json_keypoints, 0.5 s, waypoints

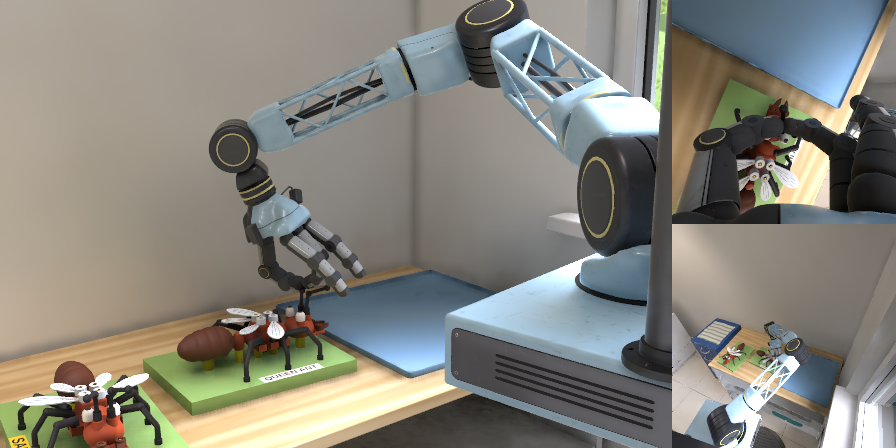R 708 -69 907, -25 -32 -91, -93 -17 32, 0, tips 0 -13 158, 30 95 176, 0 8 161, -30 94 176. Camera -353 921 1361, 69 -69 -23, -71 -70 -2
{"arm": {"points": [738.0, -30.0, 1016.2, 716.8, -67.2, 903.6, 698.2, -70.5, 910.0], "thumb": [0.0, -12.6, 158.2], "index": [30.3, 94.6, 176.3], "middle": [0.0, 8.0, 160.7], "ring": [-30.3, 94.4, 176.4]}}

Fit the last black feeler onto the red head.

{"arm": {"points": [739.3, -28.0, 1026.2, 721.8, -64.8, 912.5, 695.7, -69.5, 921.4], "thumb": [0.0, -19.2, 158.3], "index": [30.3, 101.2, 173.2], "middle": [0.0, 15.4, 160.9], "ring": [-30.3, 101.1, 173.3]}}
